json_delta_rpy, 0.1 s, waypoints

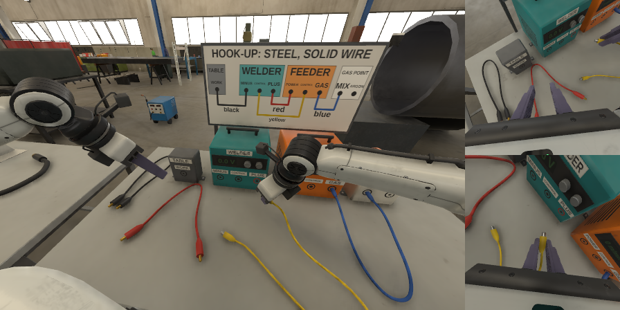R 510 80 120, 32 22 -92, 84 -51 17, 17. L 369 392 230, 47 -7 -88, -15 -99 0, 40. Base. Head 26 35. Camera 150 38 528, 74 36 -57, 43 -90 0

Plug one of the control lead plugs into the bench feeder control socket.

{"right": {"position": {"x": 36.7, "y": -76.9, "z": -7.9}, "rotation": {"roll": -3.0, "pitch": -5.2, "yaw": -11.7}, "grip": 0.00}, "left": {"position": {"x": 0.3, "y": -0.2, "z": -0.1}, "rotation": {"roll": 0.1, "pitch": 0.1, "yaw": 0.0}}}
